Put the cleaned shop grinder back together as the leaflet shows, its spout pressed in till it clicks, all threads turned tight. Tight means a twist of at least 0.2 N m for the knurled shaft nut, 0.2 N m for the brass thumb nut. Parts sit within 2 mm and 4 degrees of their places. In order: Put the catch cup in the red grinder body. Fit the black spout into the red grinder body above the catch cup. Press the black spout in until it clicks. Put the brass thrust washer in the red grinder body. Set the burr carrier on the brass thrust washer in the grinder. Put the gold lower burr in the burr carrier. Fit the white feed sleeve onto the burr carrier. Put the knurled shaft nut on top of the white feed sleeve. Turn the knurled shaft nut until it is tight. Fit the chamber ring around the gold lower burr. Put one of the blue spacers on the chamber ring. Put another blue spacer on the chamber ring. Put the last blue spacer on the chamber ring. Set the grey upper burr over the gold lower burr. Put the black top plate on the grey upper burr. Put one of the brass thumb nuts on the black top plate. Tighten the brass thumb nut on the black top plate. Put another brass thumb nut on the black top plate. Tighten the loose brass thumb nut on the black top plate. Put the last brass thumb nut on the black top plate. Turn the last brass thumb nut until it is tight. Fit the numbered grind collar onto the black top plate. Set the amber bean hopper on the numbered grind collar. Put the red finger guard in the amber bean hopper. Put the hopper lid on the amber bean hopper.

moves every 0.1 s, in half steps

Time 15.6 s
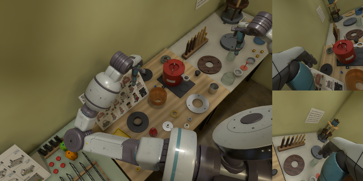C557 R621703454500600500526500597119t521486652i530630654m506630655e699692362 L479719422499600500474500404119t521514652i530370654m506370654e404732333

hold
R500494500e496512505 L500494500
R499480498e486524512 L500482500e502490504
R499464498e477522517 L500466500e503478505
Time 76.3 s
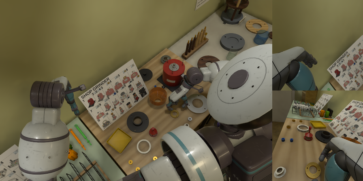C557 R540789399507596471402501479036t523519641i523597642m509554593e674733425 L411674357500600500545500411119t521514652i530370654m506370654e411687242

R500506500
hold
hold
R493512490
R486526478
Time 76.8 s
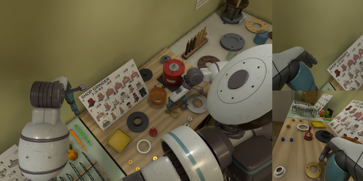C557 R540789399506596472402500479036t523519641i523597642m509554593e674734425 L411674357499600499545500411119t521514652i530370654m506370654e411687242

R483536473
R485538476
R491534487
R497528495e496506497
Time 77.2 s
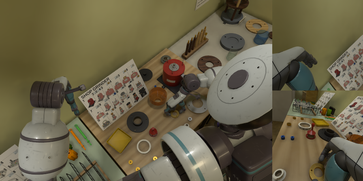C557 R536798394507596472402501479036t523519641i523597642m509554593e670740423 L411674357500600499545500411119t521514652i530370654m506370654e411687242

R500516500
hold
hold
Rt500502497i501498497
Rt501505493i502495493
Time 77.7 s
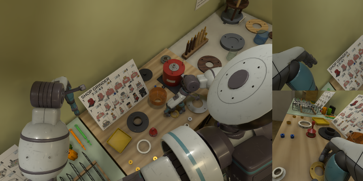C557 R536800394507596472402501479036t523520640i523597642m509554593e670740423 L411674357500600499545500411119t521514652i530370654m506370654e411687242

R500500500498500501500t501505493i502495493
Rt501504495i501495496
Rt500503498i500496499
R500500500t499502502m500500499
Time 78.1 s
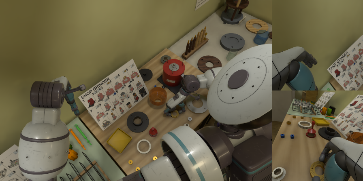C557 R536800394506595471402500479029t525524634i524593636m509554593e670740423 L411674357500600499545500411119t521514652i530370654m506370654e411687242

Rt500509501i502489497m500500496
Rt501517498i503483494
Rt502519496i503482494m500500496
Rt501520494i502482493m500500496
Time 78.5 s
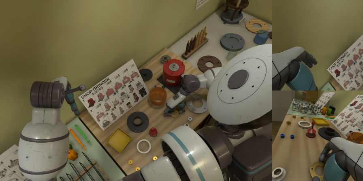C557 R536800394506596471402500479029t524524637i525592636m509554589e670740423 L411674357499600500545500411119t521514652i530370654m506370654e411687242

Rm500500496
Ri503482493m500500496
Rm500500496
hold
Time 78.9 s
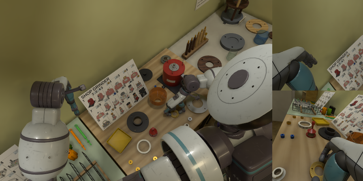C557 R536800394506596471402500479029t525524637i525592636m509555584e670740423 L411674357500600499545500411119t521514652i530370654m506370654e411687242

Rm500500496
hold
hold
R500500500m500501498
hold
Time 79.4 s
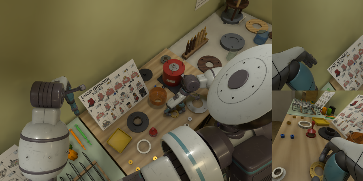C557 R536800394506596471402500479029t525524637i525592636m509555579e670740423 L411674357500600499545500411119t521514652i530370654m506370654e411687242

R500498500
hold
R500496500
hold
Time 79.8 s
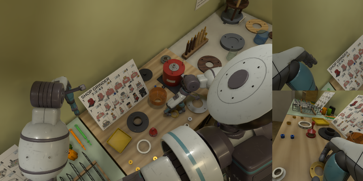C557 R536800394506596471402500479030t524524637i525592636m509556578e670739423 L411674357500600499545500411119t521514652i530370654m506370654e411687242

R500496500
R500496500
R500492500
R500488500
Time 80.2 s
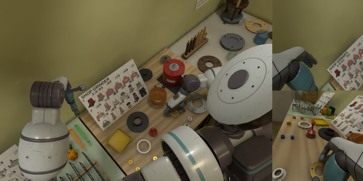C557 R536798394506596471402500479030t524524637i525592636m509556578e670739423 L411674357500600499545500411119t521514652i530370654m506370654e411687242

R501482502
R499474503
R498460505500498500500
R497448511500496500500
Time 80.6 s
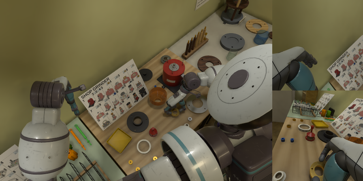C557 R536793394506596471402500479030t524524637i525592636m509556578e670737425 L411674357500600499545500411119t521514652i530370654m506370654e411687242

R497436515500494500500
R496430518500494500500
R497428520499494498500
R499428523499494498500
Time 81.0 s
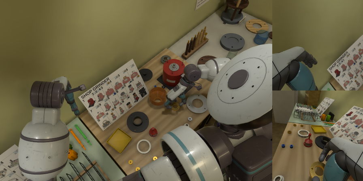C557 R536778398507596472403500475030t524524637i525592636m509556578e669732429 L411674357499600499545500411119t521514652i530370654m506370654e411687242

R503430526500494500500e494464523
R505432531500492500500
R506436537500492500500
R508440541499492498500
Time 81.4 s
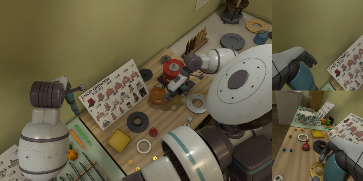C557 R537764403509596472405500470030t524524637i525592636m509556578e668725433 L411674357499600499545500411119t521514652i530370654m506370654e411687242

R509444547499492498500
R511448553499492498500
R512454560500492500500
R513460561500492500500t500520493i502483494
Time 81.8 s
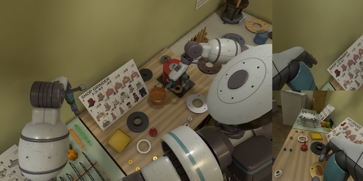C557 R539751416511596473407500464030t524524637i525592636m509556578e667719436 L411674357499600499545500411119t521514652i530370654m506370654e411687242

R510466565500492500500
R507472569499490498500
R505476572499490498500e481482515
R500482572502492499500e479482516
